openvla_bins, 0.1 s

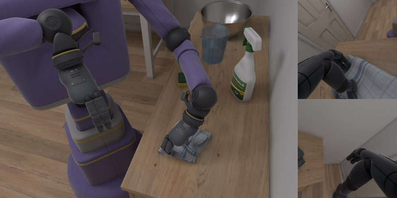R -122 27 558, 9 71 70, 44 60 -67, 83, tips 17 -11 104, 26 92 107, 7 92 107. L 94 155 791, 13 68 72, 80 -51 33, 40, tips 17 -13 105, 26 -68 106, 7 -68 106. Camera 1492, -9 -71 -70

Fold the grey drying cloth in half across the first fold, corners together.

128 128 128 128 128 128 255 128 128 128 128 128 128 128 128 128 128 128 128 128 128 128 123 128 128 128 128 128 128 128 128 128
